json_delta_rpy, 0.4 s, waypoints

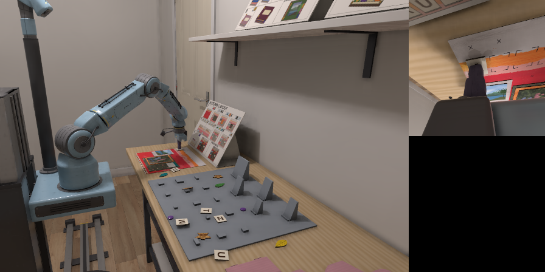R 584 350 18, 0 0 -100, -1 -100 0, 0. Base. Camera 114 -1167 541, 37 89 -28, 93 -38 0

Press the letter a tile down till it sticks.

{"arm": {"position": {"x": -0.2, "y": -0.8, "z": 6.9}, "rotation": {"roll": -0.3, "pitch": 0.6, "yaw": 0.0}, "grip": 0.21}}
